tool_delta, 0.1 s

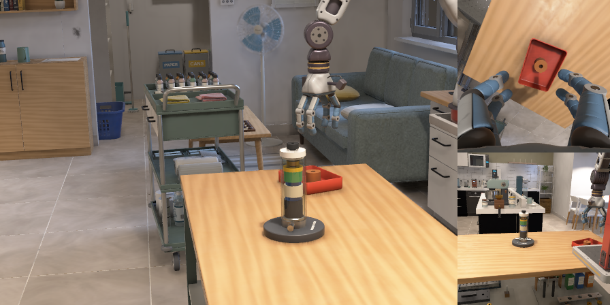R 235 404 1997, 0 100 0, -70 0 -71, 80, tips 18 -48 147, 18 48 147, -18 48 146, -18 -48 147. Camera 572, -1 23 97, 100 3 0

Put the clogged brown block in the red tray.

done
